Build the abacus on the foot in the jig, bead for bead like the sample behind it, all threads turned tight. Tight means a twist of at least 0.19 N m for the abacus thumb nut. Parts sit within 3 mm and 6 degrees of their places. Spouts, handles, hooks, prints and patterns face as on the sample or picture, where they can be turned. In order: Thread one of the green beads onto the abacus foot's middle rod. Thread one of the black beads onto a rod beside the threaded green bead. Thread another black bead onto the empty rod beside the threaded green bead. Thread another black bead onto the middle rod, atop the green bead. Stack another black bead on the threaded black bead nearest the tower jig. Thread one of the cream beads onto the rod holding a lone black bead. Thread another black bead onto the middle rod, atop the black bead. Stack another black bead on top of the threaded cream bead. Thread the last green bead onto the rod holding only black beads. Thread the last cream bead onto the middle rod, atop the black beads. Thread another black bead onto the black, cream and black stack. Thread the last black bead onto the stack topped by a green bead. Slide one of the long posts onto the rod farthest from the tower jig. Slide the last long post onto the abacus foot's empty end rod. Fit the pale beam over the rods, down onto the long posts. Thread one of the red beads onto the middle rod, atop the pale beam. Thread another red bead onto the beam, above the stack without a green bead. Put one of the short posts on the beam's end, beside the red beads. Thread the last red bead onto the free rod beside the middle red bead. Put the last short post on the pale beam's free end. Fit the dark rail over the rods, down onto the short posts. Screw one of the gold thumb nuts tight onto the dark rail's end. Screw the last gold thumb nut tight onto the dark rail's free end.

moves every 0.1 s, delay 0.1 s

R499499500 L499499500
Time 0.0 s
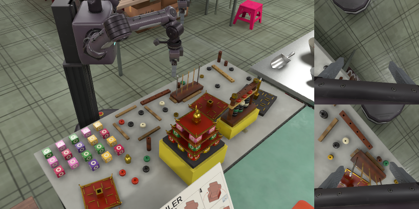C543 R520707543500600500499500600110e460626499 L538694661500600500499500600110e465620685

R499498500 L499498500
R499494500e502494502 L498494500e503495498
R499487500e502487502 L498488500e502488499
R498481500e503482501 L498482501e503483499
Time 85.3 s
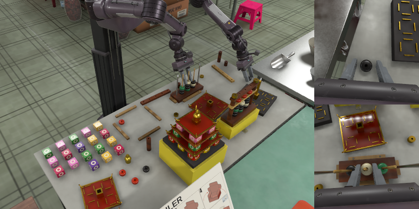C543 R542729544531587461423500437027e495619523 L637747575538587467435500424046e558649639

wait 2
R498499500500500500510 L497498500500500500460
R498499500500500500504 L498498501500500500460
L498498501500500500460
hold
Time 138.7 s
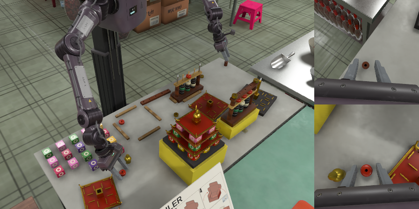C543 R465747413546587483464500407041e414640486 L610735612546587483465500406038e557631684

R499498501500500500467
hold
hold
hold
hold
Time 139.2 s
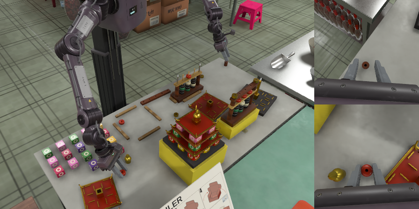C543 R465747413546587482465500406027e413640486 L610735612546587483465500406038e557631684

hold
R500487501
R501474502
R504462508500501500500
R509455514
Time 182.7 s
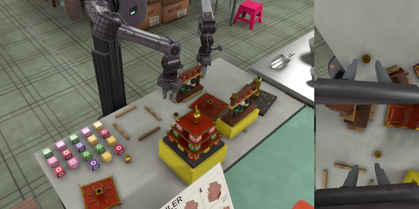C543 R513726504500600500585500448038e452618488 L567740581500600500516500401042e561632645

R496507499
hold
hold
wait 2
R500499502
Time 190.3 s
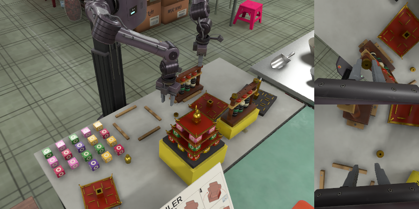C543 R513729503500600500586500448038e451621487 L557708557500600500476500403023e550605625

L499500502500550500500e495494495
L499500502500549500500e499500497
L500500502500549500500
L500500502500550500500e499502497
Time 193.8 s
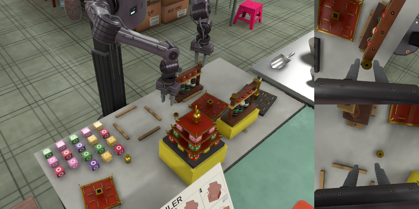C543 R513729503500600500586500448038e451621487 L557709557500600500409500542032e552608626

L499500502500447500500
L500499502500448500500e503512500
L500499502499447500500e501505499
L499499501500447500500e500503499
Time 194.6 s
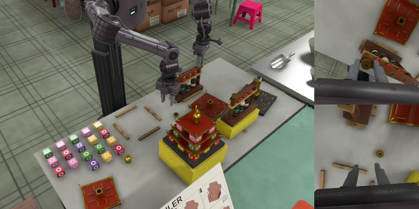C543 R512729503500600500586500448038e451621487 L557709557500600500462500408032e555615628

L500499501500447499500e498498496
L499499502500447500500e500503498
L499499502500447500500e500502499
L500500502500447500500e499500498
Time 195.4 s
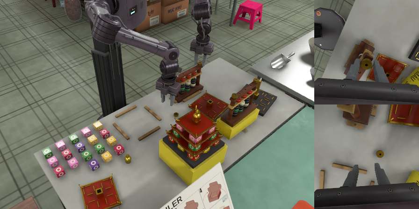C543 R513729503500600500586500448038e451621487 L557709557500600500594500465032e555614628

L500499501500447500500e499501497
L499500501500451500500e498498497
L499500502500470500500
L500499502500489500500
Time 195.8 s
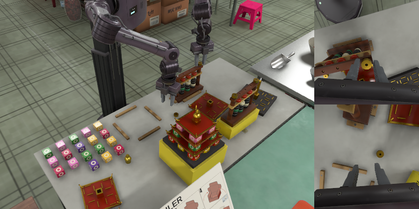C543 R513729503500600500586500448038e451621487 L557709557500600500591500541032e555614627

hold
hold
hold
hold
L499499502499500500468
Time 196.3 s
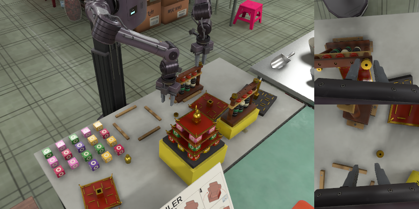C543 R513729503500600500586500448038e451621487 L557709557500600500587500550032e555614627

hold
hold
hold
hold
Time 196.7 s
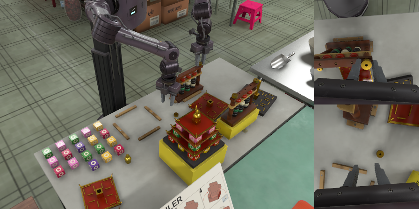C543 R513729503500600500586500448038e451621487 L557709558500600500587500550027e555614628

hold
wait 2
L499500501500523500500e496493494
L499500501500546500500
L499500501500554499500
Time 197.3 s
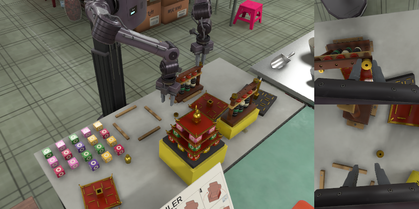C543 R513729503500600500586500448038e451621487 L557709557500600500593500538023e554613628

L499500501500555499500e492486492
L499500501500555500500
L499500501500555500500
L499500501500554500500e491487492
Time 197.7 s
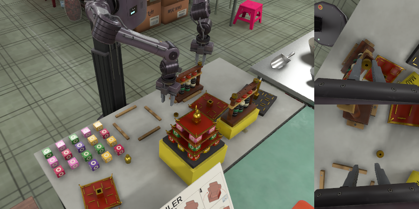C543 R513729503500600500586500448038e451621487 L557709557500600500590500457023e552606626

L499500501500554500500e493491493
L499500501500555500500
L499500501500555500500e498499497
L499500501500555500500e501503499
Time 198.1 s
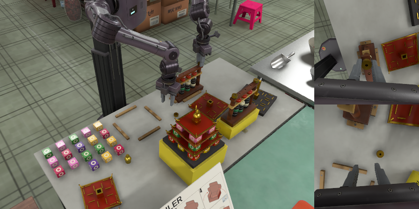C543 R513729503500600500586500448038e451621487 L557709557500600500530500405023e549601624

L499500501500555500500e500502499
L499500501500554500500e500503498
L499500501500554500500e501504499
L499500502500555500500
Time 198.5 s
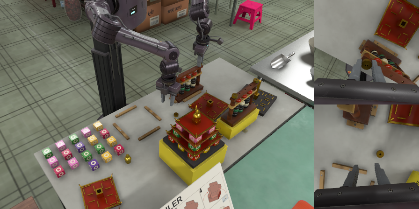C543 R512729503500600500586500448038e451621487 L557709557500600500450500413023e549602624

L499500502500555500500e499500498
L499500502500554500500e502505499
L499500501500554500500e501504499
L499500501500555500500e500502498
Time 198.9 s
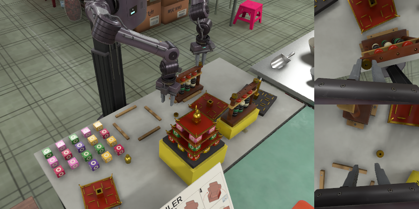C543 R512729503500600500586500448038e451621487 L557709557500600500402500478023e549601624

L499500501500555500500e500502498
L500500501500555500500e501504499
L500500502500555500500
L500500502500554500500e498499497
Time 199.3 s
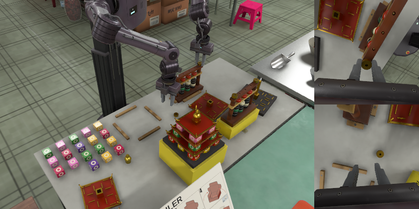C543 R512729503500600500586500448038e451621487 L557709557500600500418500558023e549602624

L500500501500554500500
L500500501500555500500
L500500501500552500500
L500500501500532500500
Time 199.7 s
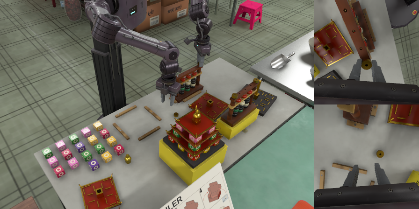C543 R512729503500600500586500448038e451621487 L557709557500600500487500599023e546598622

hold
hold
hold
L500500502500500500510
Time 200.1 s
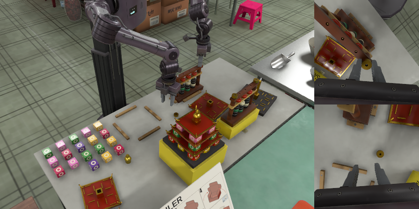C543 R512729503500600500586500448038e451621487 L557709557500600500515500599023e545596621

L500500502500500500509
hold
hold
hold
L499499501
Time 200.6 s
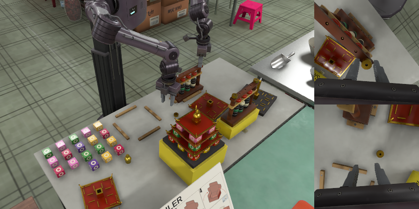C543 R513729503500600500586500448038e451621487 L557709557500600500516500599032e545596621

hold
hold
hold
L499499502500478500500
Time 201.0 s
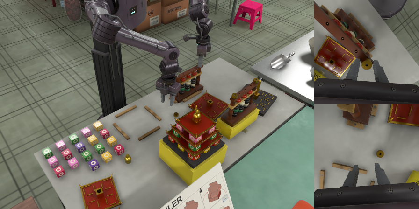C543 R512729503500600500586500448038e451621487 L557709557500600500515500599032e545596621

L499499502500455500500
L500500502500447500500
L500500502500447500500
L500499501500447500500
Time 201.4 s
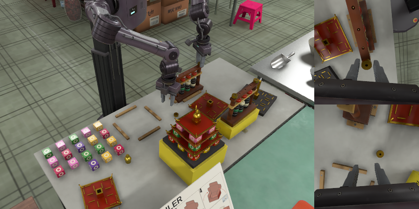C543 R513729503500600500586500448038e451621487 L557709557500600500463500593032e548600623

L499499501500447499500
L499499502500447499500
L499500502500447500500
L500500502500447500500
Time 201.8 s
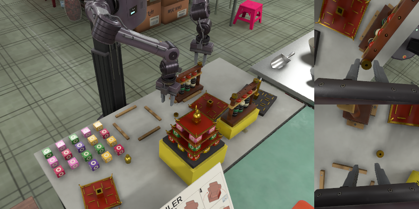C543 R512729503500600500586500448038e451621487 L557709557500600500404500528032e552607626

L500500501500447500500
L500499501499447500500
L499499502499447500500
L499499502500447500500e500504498
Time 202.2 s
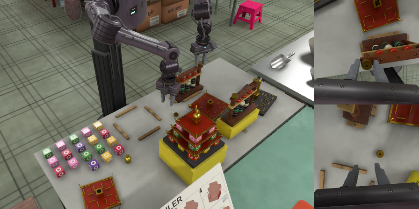C543 R513729503500600500586500448038e451621487 L557709557500600500413500450032e555614628

L499500501500447500500e498499496
L499499501500447500500e498498496
L499499501500447500500
L499499501500447500500e499501497
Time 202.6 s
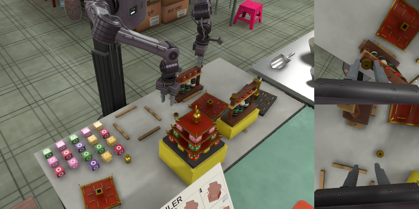C543 R512729503500600500586500448038e451621487 L557709557500600500466500406032e555614628

L499500502500447500500e498498496
L500499502500447500500e499501497
L499500502500447500500e499502497
L499500502500447500500e499501497
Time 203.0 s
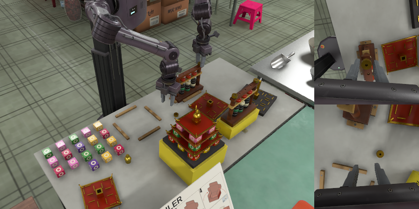C543 R513729503500600500586500448038e451621487 L557709557500600500544500410032e555615628

L499499501500447500500e499499498
L500499501500447500500
L500499502500447500500e499501497
L500500502500447500500e499499498
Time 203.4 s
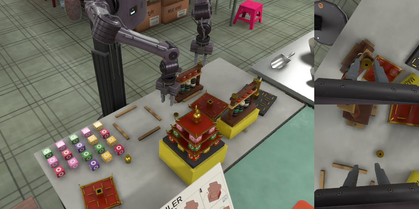C543 R512729503500600500586500448038e451621487 L557709557500600500595500470032e555615628

L499499501500451500500e498498497
L499499502500469500500
L499499502500489500500
hold
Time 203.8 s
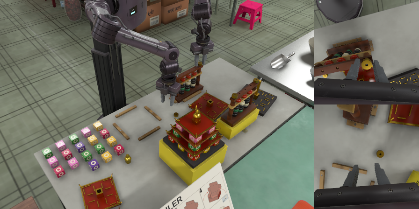C543 R512729503500600500586500448038e451621487 L557709557500600500593500536032e555614627

hold
L500499501500500500468
hold
hold
hold
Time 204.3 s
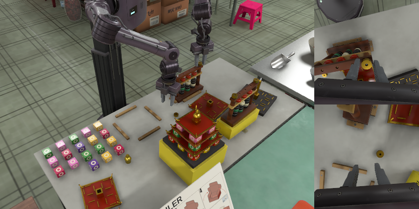C543 R513729503500600500586500448038e451621487 L557709557500600500593500537032e555614627

hold
hold
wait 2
L499500502499523500500
L499500502499545500500e496489496
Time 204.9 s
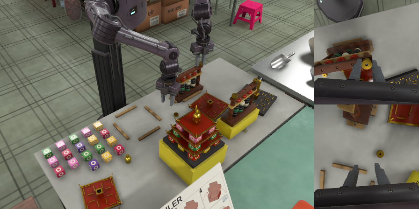C543 R513729503500600500586500448038e451621487 L557709557500600500595500533023e555614627

L499500502500553500500
L500500502500554500500
L500500502500554500500e492487493
L500500502500553500500
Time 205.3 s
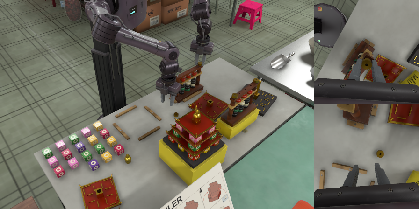C543 R512729503500600500586500448038e451620487 L557709557500600500589500454023e553609626

L500500502500553499500
L500500502500554499500
L500500502500554500500
L500499501500554500500e498499496
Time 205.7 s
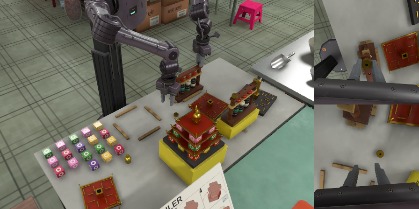C543 R512729503500600500586500448038e451621487 L557709557500600500538500407023e549603624

L500500501500553500500e501503498
L500500501500553500500e500502498
L500500502499554500500e499500498
L500500502499554500500e499500498
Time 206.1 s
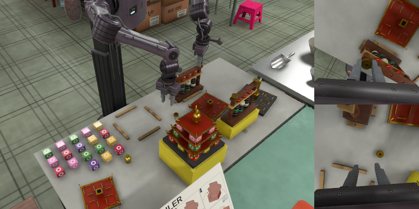C543 R513729503500600500586500448038e451621487 L557709557500600500450500413023e549602624

L500499501500554500500e499501498
L500499501500554500500e501505498
L499500501500554500500e501504499
L499500501499553500500e499500498
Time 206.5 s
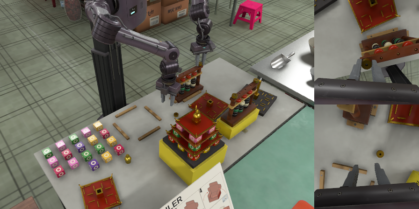C543 R513729503500600500586500448038e451621487 L557709558500600500405500468023e549602624

L499500501500554500500e499501497
L499500501500554500500e500503498
L499500501500554500500e500502498
L499499501500554500500e499501498
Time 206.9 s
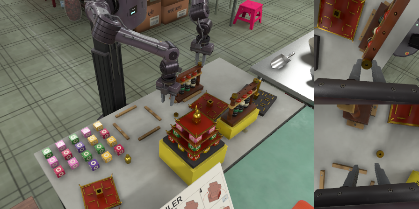C543 R513729503500600500586500448038e451621487 L557709558500600500417500555023e549602624

L499500501500554500500
L499500501500554500500
L499500501500554500500
L499499501500550500500
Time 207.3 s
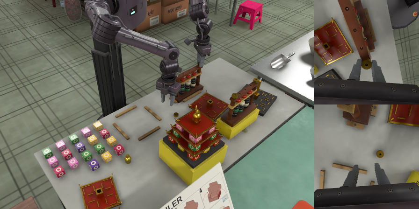C543 R513729503500600500586500448038e451621487 L557709557500600500483500599023e547599622

L499499502500531500500
hold
L499499502
L499499502500500500500
